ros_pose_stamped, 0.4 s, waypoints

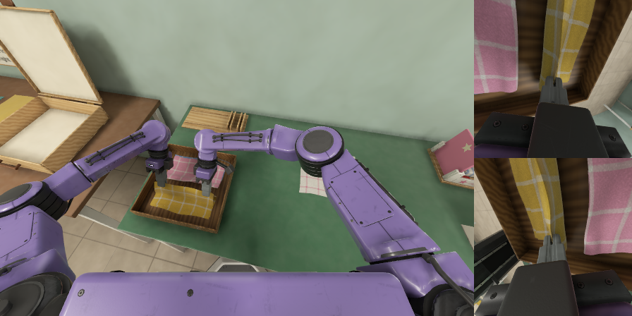R 399 117 60, -45 11 -89, 87 -19 -46, 2. L 438 296 61, -46 11 -88, -86 20 47, 2. Base. Head 0 55. Camera 123 0 683, 57 0 -82, 0 -100 0
right_pose: {position: {x: 0.3991, y: 0.1168, z: 0.0598}, orientation: {x: -0.758, y: -0.608, z: 0.146, w: 0.187}}
right_gripper: {position: 0.0024}
left_pose: {position: {x: 0.4379, y: 0.2961, z: 0.0612}, orientation: {x: 0.605, y: -0.759, z: -0.190, w: 0.148}}
left_gripper: {position: 0.0023}
base: {forward: 0.0000, left: 0.0000, turn_left: 0.000}
head: {pan: 0.000, tilt: 0.960}

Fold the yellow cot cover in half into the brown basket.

right_pose: {position: {x: 0.4119, y: 0.1142, z: 0.0405}, orientation: {x: -0.742, y: -0.599, z: 0.186, w: 0.237}}
right_gripper: {position: 0.0036}
left_pose: {position: {x: 0.4502, y: 0.2941, z: 0.0422}, orientation: {x: 0.597, y: -0.744, z: -0.237, w: 0.186}}
left_gripper: {position: 0.0036}
